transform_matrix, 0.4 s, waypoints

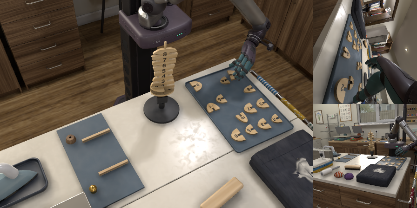R 457 187 948, -11 -69 -71, 87 -41 26, 96, tips 15 -12 123, 21 106 124, 4 106 125, -13 107 122, -28 104 102. Base. Camera 1210 -653 1950, -57 33 -75, 49 87 1
matrix: 0.473 0.874 -0.112 0.457 0.593 -0.410 -0.694 0.187 -0.652 0.261 -0.712 0.948; gripper: 0.096; thumb: 0.015 -0.012 0.123; index: 0.021 0.106 0.124; middle: 0.004 0.106 0.125; ring: -0.013 0.107 0.122; little: -0.028 0.104 0.102
base: 0.000 0.000 0.000

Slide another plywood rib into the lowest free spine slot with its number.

matrix: 0.183 0.954 -0.239 0.457 0.563 -0.300 -0.770 0.198 -0.806 0.006 -0.592 0.919; thumb: 0.015 -0.012 0.124; middle: 0.004 0.106 0.126; little: -0.028 0.105 0.102
base: 0.000 -0.001 0.000
